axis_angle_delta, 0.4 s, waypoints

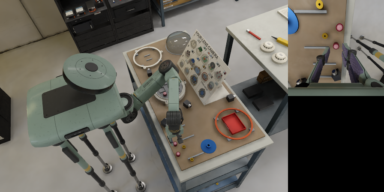R 433 -267 84, 0 1 -100, -100 -1 0, 36. Base. Camera 236 -816 1312, 9 60 -80, 93 -33 -14

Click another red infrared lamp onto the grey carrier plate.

position: -1.3 -5.9 -1.4; rotation: -0.95 0.07 -0.31 0.7
base: 0.0 0.0 0.0
